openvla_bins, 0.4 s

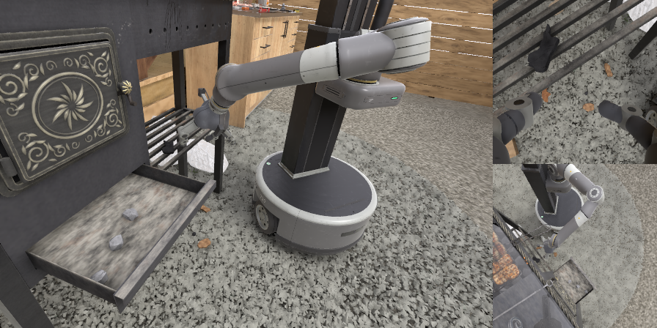R -167 -84 875, -47 49 74, 79 -14 60, 69, tips 0 -54 176, 30 125 157, 0 39 168, -30 125 157. Camera 470, 10 -83 -54

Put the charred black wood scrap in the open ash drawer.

87 119 140 138 150 133 79 128 137 122 128 126 130 128 122 125 128 126 130
